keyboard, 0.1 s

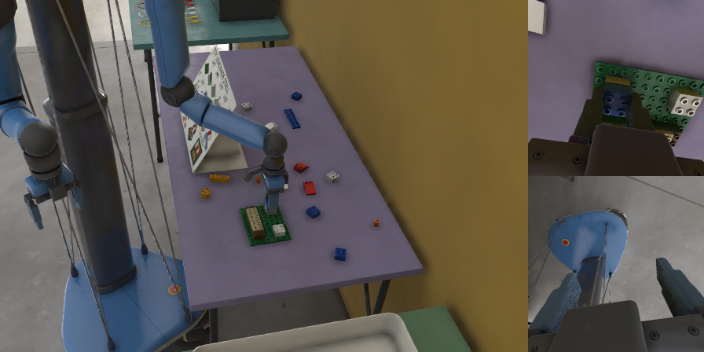R -459 943 946, 0 100 0, -75 0 -66, 94. L 70 1161 1242, 1 100 0, 24 -1 -97, 31. Base. Camera 1969, 3 65 76, 100 -4 0

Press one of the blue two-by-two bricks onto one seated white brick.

L> f2 x30
